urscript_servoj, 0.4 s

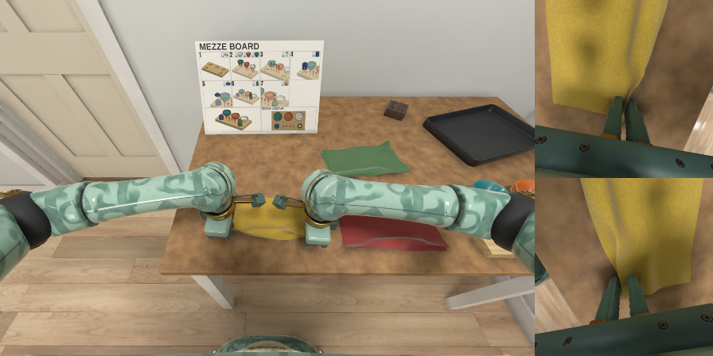R joints 65 33 -86 115 88 -107 30, 385 -107 14, 8 -1 -100, 99 -7 8, 13. L joints 65 32 -84 112 88 -105 17, 402 101 14, 8 -2 -100, -99 9 -8, 7. Torso joints 315. Base. Head 0 52. Camera 149 0 545, 62 0 -78, 0 -100 0
servoj([1.1294, 0.5756, -1.5076, 2.0083, 1.5390, -1.8648, 0.5204]) # right
rq_move(224) # right
servoj([1.1258, 0.5541, -1.4732, 1.9478, 1.5386, -1.8398, 0.2974]) # left
rq_move(238) # left
set_torso([0.315])
set_base([0.000, 0.000, 0.0000])
set_head([0.0010, 0.9012])

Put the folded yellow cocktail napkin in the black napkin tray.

servoj([1.1289, 0.5730, -1.5061, 1.9993, 1.5361, -1.8621, 0.5146]) # right
rq_move(230) # right
servoj([1.1256, 0.5502, -1.4701, 1.9304, 1.5387, -1.8344, 0.2823]) # left
rq_move(239) # left
set_base([0.000, 0.000, -0.0002])
